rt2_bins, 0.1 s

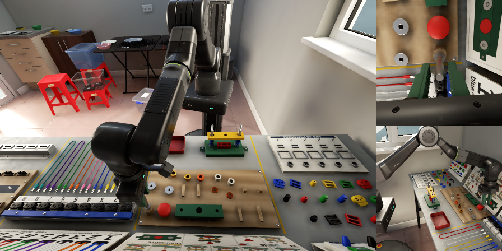R 759 -9 863, -1 0 -100, 95 30 0, 26. Base. Camera 929 207 1318, -71 -28 -64, -33 94 -5

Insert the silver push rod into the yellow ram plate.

0 128 128 128 128 128 128 255 128 128 128
